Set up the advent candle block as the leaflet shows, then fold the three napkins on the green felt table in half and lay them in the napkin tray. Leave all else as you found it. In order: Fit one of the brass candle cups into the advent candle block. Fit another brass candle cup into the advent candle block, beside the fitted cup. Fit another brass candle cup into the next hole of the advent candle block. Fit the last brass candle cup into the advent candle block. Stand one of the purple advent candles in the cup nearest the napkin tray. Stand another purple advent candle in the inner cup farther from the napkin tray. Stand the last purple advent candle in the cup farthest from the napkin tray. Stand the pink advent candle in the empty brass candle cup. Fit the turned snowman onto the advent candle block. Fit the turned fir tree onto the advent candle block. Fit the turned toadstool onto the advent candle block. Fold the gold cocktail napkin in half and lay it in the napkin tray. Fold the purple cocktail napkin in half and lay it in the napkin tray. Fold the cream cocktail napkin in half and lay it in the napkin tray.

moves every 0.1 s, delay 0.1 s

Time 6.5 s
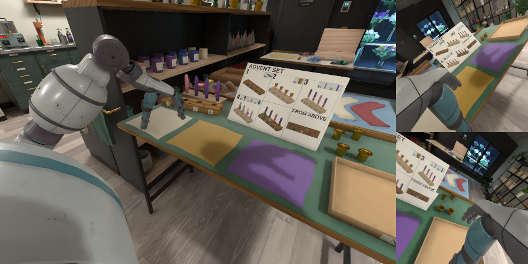C533 R624559329499600499577501564106t521496653i530621655m506622654e625531202 L470572384500600500415500447119t521513652i530370654m506370654e370589329 E558533

R511510543502494499500t500506500i500495500m500494500e489505531
R510510541501494499500i500494500m500492500
R509512540501494499500t500505500i500495500m500494500
R510514539501494499500t500507500i500493500m500493500
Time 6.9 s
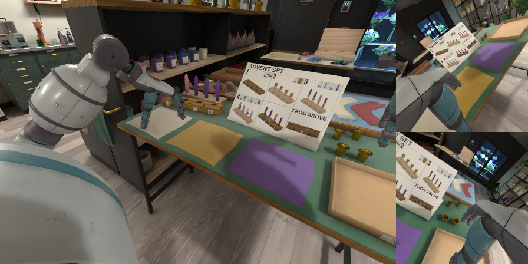C533 R627563344499600499572501570094t522501653i530615655m506616654e620533216 L470572384500600501415501447119t521513652i530370654m506370654e370589329 E558533

R510515538501494499500t500510500i500491500m500494500
R510515536501495499500t500510500i500491500m500495500
R509517535501495499500t500503500i500496500m500495500
R510522533502496499500t500503500i500497500m500495500e484508527
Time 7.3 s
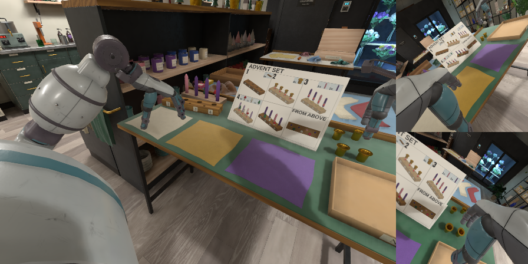C533 R632569362500600499565501576073t522512653i530604655m506606654e614536229 L470573384500600500415500447119t521513652i530370654m506370654e370589329 E558533

R509528531501496499500t500499500i500500499m500499500e483510525
R509531527501496500500t500506500i500496500m500499500e484512523
R507530523501497500500t499500500i500499500m500499500e485509521
R506525517501498499500t500501500i500499500m500499500e489501514
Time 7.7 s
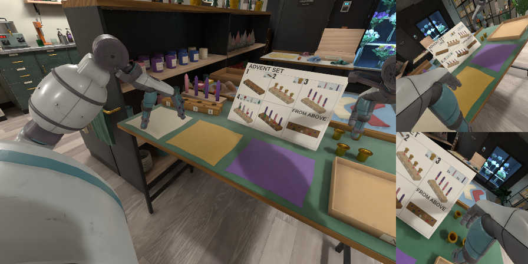C533 R635579374499600499560501580068t522514653i530601654m506603654e606539240 L470572384500600501415501447119t521513652i530370654m506370654e370589329 E558533

R504518512t500507500i500495500m500496500e492500510
R502510506t500501500i501500500m500499500e496501505
Ri500501500m500499500
hold
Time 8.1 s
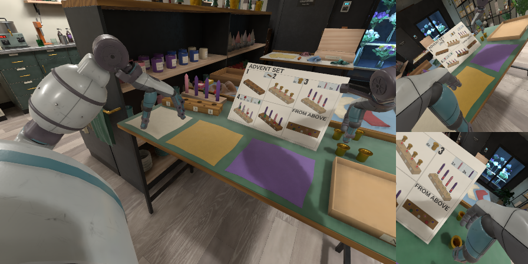C533 R637587379500600499558501581060t522519653i530598655m506600655e603540245 L470572384500600500415501447119t521513652i530370654m506370654e370589329 E558533

R500500500
Rt500499500
R500502500m500499500
R501505499
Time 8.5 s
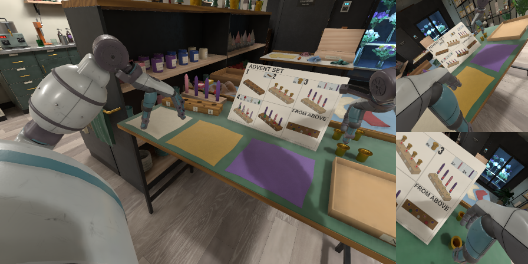C533 R638587380500600500559500581064t521516653i530600654m506601655e603540245 L470572384500600500415501447119t521513652i530370654m506370654e370589329 E558533

R503509498t500501500i500499500
R505514498
R505517498t500502500
R503518499t500505500i500497500m500498500
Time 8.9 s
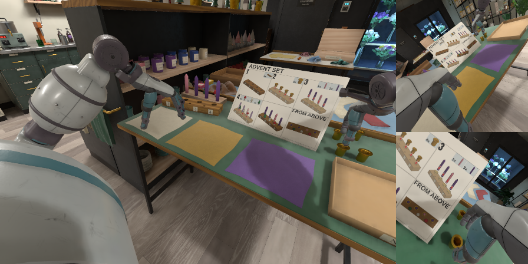C533 R638590379500600500558500581063t521516653i530600654m506600655e603542245 L470572384500600500415501447119t521513652i530370654m506370654e370589329 E558533

R502517499t500501500i500499500m500499500
R501517500t500504500i500497500m500498500
R500515500t500499500i500499500
R500512500
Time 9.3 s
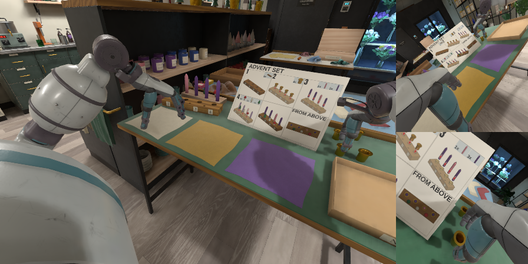C533 R639598379500600500559500581059t521519653i530598654m506599655e603546244 L470572384500600500415501447119t521513652i530370654m506370654e370589329 E558533

R500507500
hold
hold
hold
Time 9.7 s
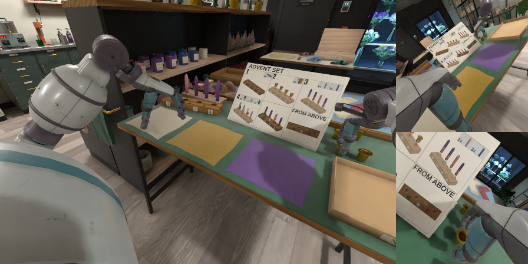C533 R639601379500600500559500581058t521519653i530597654m506598655e603548244 L470572384500600500415501447119t521513652i530370654m506370654e370589329 E558533

Rt500503500i500497500m500496500
Rt500507500i500493500m500493500
Rt500510500i500490500m500490500
Rt500511500i500489500m500489500
Rt500503500i500498500m500499500
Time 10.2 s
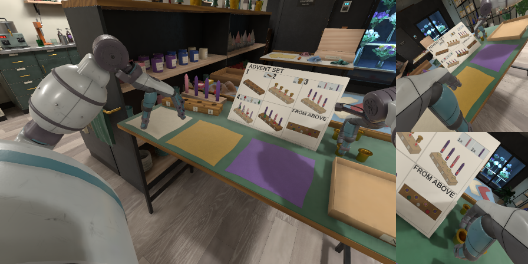C533 R639601379500600500559500581043t521526654i530589655m506589655e603548244 L470572384500600500415501447119t521513652i530370654m506370654e370589329 E558533

Rt501511498i500493499m500496499
Rt502518495i500489497m500495498
Rt501518495i500488497
Rt501516496i500488497m500493498
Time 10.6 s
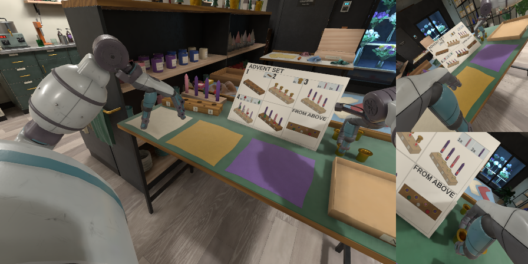C533 R639601379500600500559500581033t522532653i530585654m506586654e603548244 L470572384500600500415501447119t521513652i530370654m506370654e370589329 E558533

Rt501514497
hold
Rt501514497i499490498m500494499
Rt501514497m500495499
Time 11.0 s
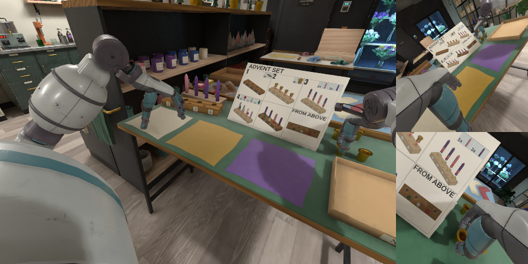C533 R639601379500600500559500581033t522532653i530584654m506585654e603548244 L470572384500600500415501447119t521513652i530370654m506370654e370589329 E558533

R500498500t501513497i499492498
R500491500t501512497
R500481500t501511498i500492498m501496499e501488499
R500471499t501510498e502482499
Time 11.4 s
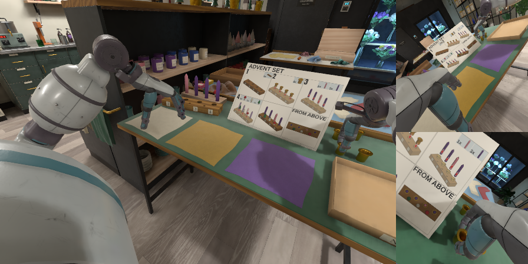C533 R639599379500600500559500581033t521531653i530584654m505585654e603547244 L470572384500600500415501447119t521513652i530370654m506370654e370589329 E558533

R499465498500499500500i500493499e502482498
R494464491500498500500e509483489
R489465483500496500500t500510498e516485479
R483470472500494501500e523488469
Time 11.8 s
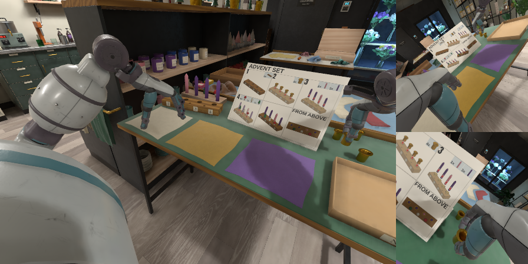C533 R638585376501600500557499582034t522531653i530584655m506585655e605540242 L470572384500600500415501447119t521513652i530370654m506370654e370589329 E558533

R478474467500492501500t500509498i500494498e525491463
R476482466499491501500m500497499e523495462
R475489468499491501500t501508499e519499466
R474493469499491501500t501509498e517500467
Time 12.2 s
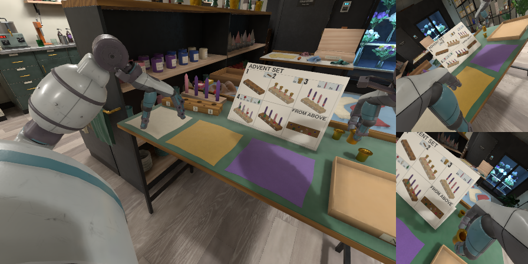C533 R630576366501600501549499587034t521531653i530584654m506585655e614536229 L470572384501600500415501447119t521513652i530370654m506370654e370589329 E558533

R473494468499491501500t501510498i499494499m500496499e515501468
R472496466499490501500e514503469
R471495467499490501500t501511498e512503471
R471499468499490501500e511504472
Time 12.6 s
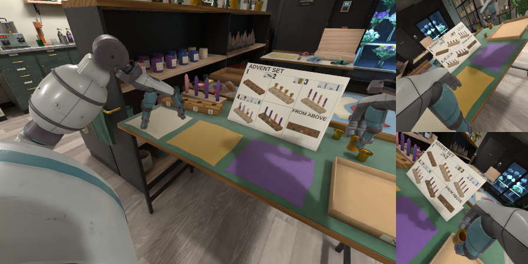C533 R618573351501600501536499593034t521531653i530584654m506585655e620537215 L470572384501600500415501447119t521513652i530370654m506370654e370589329 E558533

R473500472499491502500t501510498e509504476
R479500478499493502500e506503482
R484500484499495501500t501509498e504502487
R491500491
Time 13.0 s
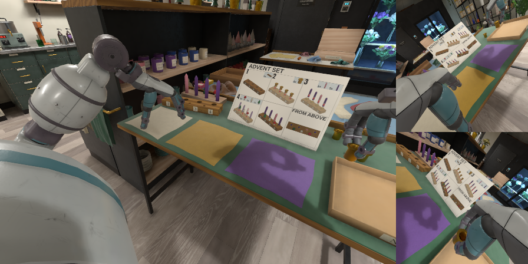C533 R608573341500600500525500597034t521531653i530584654m506585655e624538205 L470572384501600500415501447119t521513652i530370654m506370654e370589329 E558533

hold
R500500500i500494499
R500500501500499501500
hold
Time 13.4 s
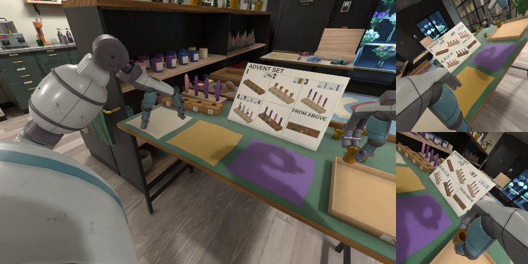C533 R607573339500600500524500597034t522531653i530584654m506585655e625538203 L470572384500600500415501447119t521513652i530370654m506370654e370589329 E558533

hold
hold
Rt500508499 B501501501
B502504505
Rm501497499 B504508510
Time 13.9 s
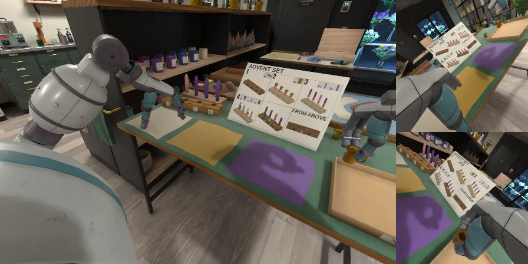C533 R607573339500600500523500597034t522531653i530584655m506585655e625539203 L470572384500600500415501447119t521513652i530370654m506370654e370589329 E558533

Ri500495499 B507512515
Rt500507499i500496499 B509517520
Rm500498499 B511521526
Rt500506499i499497499 B513525530
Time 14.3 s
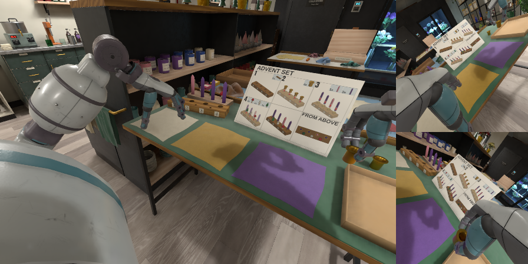C533 R607573339500600500523500597034t521530653i530584655m506585655e625539204 L470572384500600501415501447119t521513652i530370654m506370654e370589329 E558533

B515529535
B516532538
Rt500507498 B518534542
Rt500508498i500496499 B519537544
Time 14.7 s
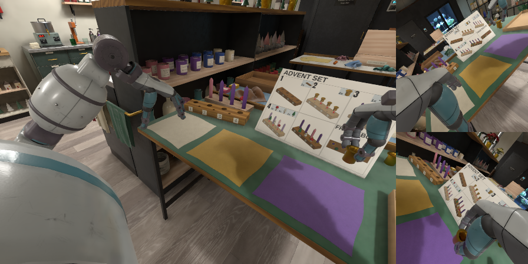C533 R607573339500600500523500597035t521530653i529584654m506585654e624539203 L470572384500600501415501447119t521513652i530370654m506370654e370589329 E558533

B520539547
Rt501510498i500494499m500496499 B520541549
Rt501511498i500493499 B521541550
B521542551
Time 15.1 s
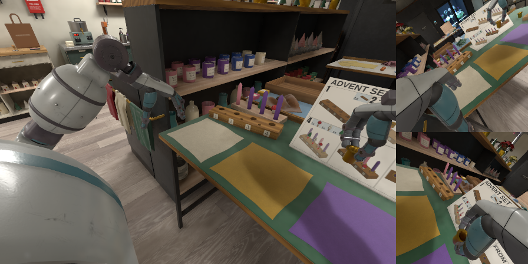C533 R607573339500600500523500597034t521531653i530584654m506585654e624539203 L470572384500600500415501447119t521513652i530370654m506370654e370589329 E558533

Rt501512498i500492498m501495498 B521542551
Rt501511498 B521542550
B520540548
Rt501510498i499494499m500496499 B519539547
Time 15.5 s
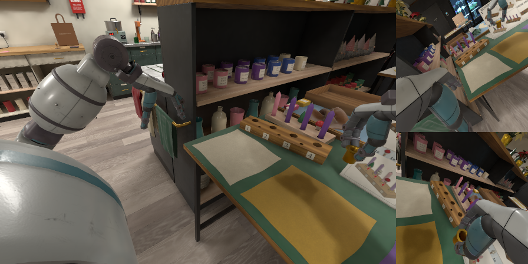C533 R607573339500600500523500597033t521531653i530584654m506585654e624539203 L470572384501600500415501447119t521513652i530370654m506370654e370589329 E558533

Rt501509498i499495499 B519537545
B518535542
B516531538
B515528535
